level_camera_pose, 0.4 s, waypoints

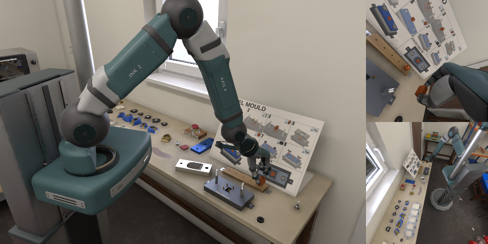R 262 560 724, 16 96 -21, 80 0 60, 12, tips 16 27 124, 15 64 126, 7 44 64. Base. Camera 682, -1 43 90, 100 2 0
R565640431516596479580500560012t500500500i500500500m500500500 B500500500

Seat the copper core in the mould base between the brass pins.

R546643443519596481570500571000t501509498i501491498m500500499
